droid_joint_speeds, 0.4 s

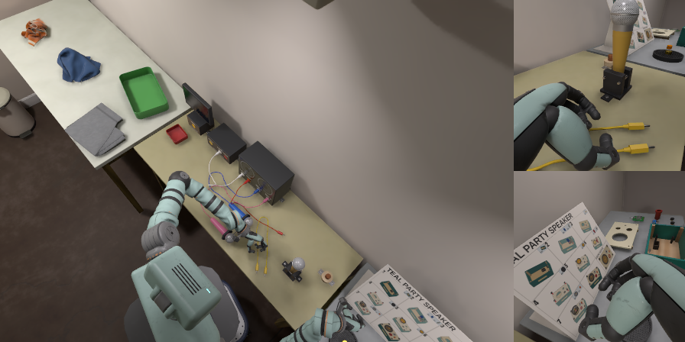R joints 35 12 8 121 40 -136 138, 534 -295 293, 66 30 -69, 26 -95 -17, 13, tips 14 21 90, 14 58 92, 5 36 63. L joints 41 63 -73 114 57 -16 67, 375 96 68, -25 -66 -71, -94 34 2, 13, tips 14 -21 90, 14 -57 92, 5 -37 62. Torso joints 302. Base. Camera 136 -146 1464, 28 39 -88, 86 -50 6

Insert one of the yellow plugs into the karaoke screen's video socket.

[0.00, 0.00, 0.00, 0.01, 0.00, -0.01, 0.00, 0.83, 0.000, 0.000, 0.000, 0.000, 0.000, 0.000, 0.000, 0.000, 0.000, 1.15, -0.34, -1.53, -0.37, 0.43, 0.99, -0.56, 0.84, 0.000, 0.000, 0.000, 0.000, 0.000, 0.000, 0.000, 0.000, 0.000, 0.000, 0.000, 0.000, 0.000]
